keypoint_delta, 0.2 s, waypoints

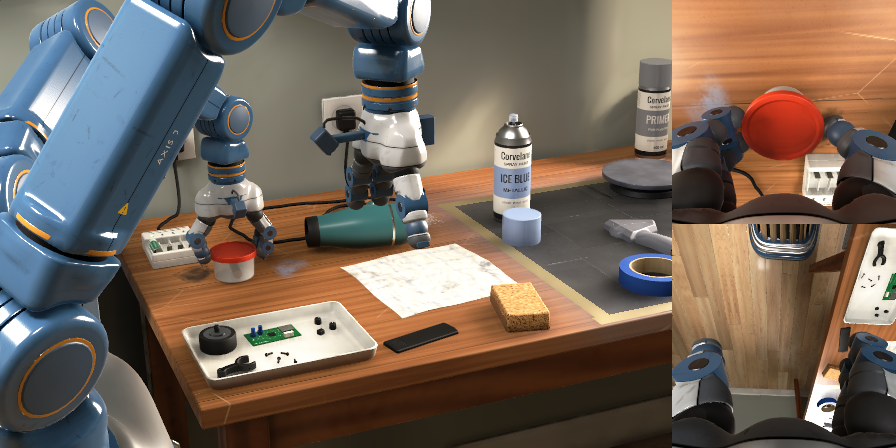R 47 417 1157, 0 100 0, -34 0 94, 115, tips 0 -72 116, 15 70 117, -15 70 117. L -191 661 1678, 0 100 0, -93 0 -36, 70, tips 0 47 116, 16 -45 117, -15 -46 117. Camera 712, -1 35 94, 100 3 0

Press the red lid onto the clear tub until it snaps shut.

R500500500 L499502499507502504499499500t500501500i500499500m500499500
